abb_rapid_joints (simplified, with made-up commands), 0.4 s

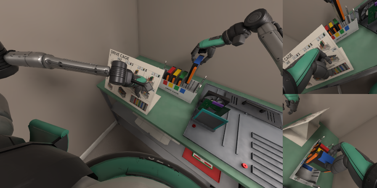R joints 73 29 -47 65 82 -79 -43, 619 -139 282, 11 0 -99, 38 92 4, 21, tips 15 29 124, 23 64 125, 7 64 125, -10 43 56, -22 42 51. L joints 100 61 -111 135 48 -62 72, 396 121 179, 0 -1 -100, -97 26 0, 9, tips 15 -30 124, 15 -63 125, 7 -44 75, -10 -41 66, -22 -39 59. Torso joints 360. Base. Head 17 49. Camera 88 21 563, 61 19 -77, 28 -96 -1
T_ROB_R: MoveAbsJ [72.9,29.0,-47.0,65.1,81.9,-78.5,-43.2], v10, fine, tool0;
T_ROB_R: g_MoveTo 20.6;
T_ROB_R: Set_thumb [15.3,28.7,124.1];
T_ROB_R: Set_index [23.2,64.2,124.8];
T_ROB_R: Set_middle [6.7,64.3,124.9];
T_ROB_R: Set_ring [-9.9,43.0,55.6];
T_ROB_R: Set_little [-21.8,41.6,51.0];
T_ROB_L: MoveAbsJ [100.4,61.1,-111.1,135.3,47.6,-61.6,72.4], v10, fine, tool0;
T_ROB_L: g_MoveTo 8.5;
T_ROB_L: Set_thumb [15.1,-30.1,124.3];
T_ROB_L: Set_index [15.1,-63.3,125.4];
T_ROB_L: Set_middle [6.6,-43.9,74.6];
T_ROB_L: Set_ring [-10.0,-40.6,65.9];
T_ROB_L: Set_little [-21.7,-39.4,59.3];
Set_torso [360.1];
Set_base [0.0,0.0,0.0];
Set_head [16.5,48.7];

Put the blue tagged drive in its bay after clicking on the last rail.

T_ROB_R: MoveAbsJ [70.4,29.3,-47.1,65.9,81.3,-76.6,-43.9], v60, fine, tool0;
T_ROB_R: g_MoveTo 5.3;
T_ROB_R: Set_thumb [16.2,51.8,116.1];
T_ROB_R: Set_index [21.8,54.1,121.7];
T_ROB_R: Set_middle [6.0,52.5,119.3];
T_ROB_R: Set_ring [-10.1,42.4,56.0];
T_ROB_R: Set_little [-21.4,41.5,51.1];
T_ROB_L: MoveAbsJ [100.4,61.2,-111.2,135.5,47.5,-61.6,72.4], v10, fine, tool0;
T_ROB_L: g_MoveTo 8.7;
T_ROB_L: Set_thumb [14.6,-30.5,124.9];
T_ROB_L: Set_index [15.0,-63.2,125.9];
T_ROB_L: Set_middle [6.6,-43.8,74.5];
T_ROB_L: Set_ring [-10.0,-40.7,65.4];
T_ROB_L: Set_little [-21.3,-39.4,58.5];
Set_head [16.5,48.5];
